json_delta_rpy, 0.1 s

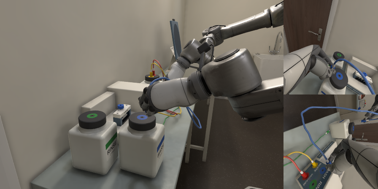R 666 59 174, 63 -27 -73, 7 95 -30, 4, tips 16 35 134, 18 62 134, 7 50 66, -11 47 59. L 644 410 253, 47 -60 -64, -78 -62 0, 2, tips 17 -39 134, 17 -64 136, 7 -49 67, -11 -47 60. Base. Camera 530 874 452, 26 -91 -33, -96 -28 0

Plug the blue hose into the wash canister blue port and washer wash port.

{"right": {"position": {"x": 0.2, "y": -0.6, "z": -0.3}, "grip": 0.00}, "left": {"position": {"x": -0.6, "y": -0.3, "z": 0.3}, "grip": 0.00}}
